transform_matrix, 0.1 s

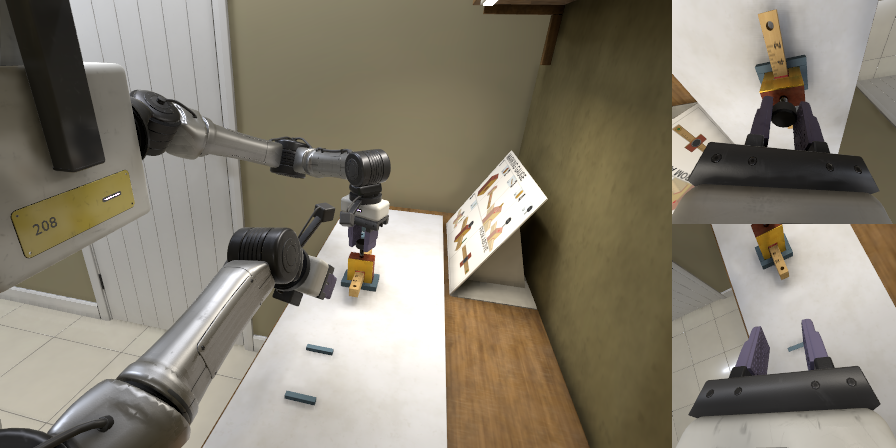R 442 87 163, 17 72 -67, 97 -23 0, 42. L 480 324 129, 0 0 -100, -93 36 0, 28. Base. Camera 603 -438 526, -22 88 -42, 97 25 3
right matrix: 0.152 0.973 0.171 0.442 0.651 -0.229 0.724 0.087 0.744 0.002 -0.669 0.163; gripper: 0.042
left matrix: -0.359 -0.933 -0.002 0.480 -0.933 0.359 -0.003 0.324 0.003 0.000 -1.000 0.129; gripper: 0.028
base: 0.000 0.000 0.000

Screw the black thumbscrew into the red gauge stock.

right matrix: 0.152 0.973 0.171 0.442 0.651 -0.229 0.724 0.087 0.744 0.002 -0.668 0.163
left matrix: -0.359 -0.933 0.002 0.480 -0.933 0.359 0.005 0.324 -0.005 0.000 -1.000 0.123; gripper: 0.000
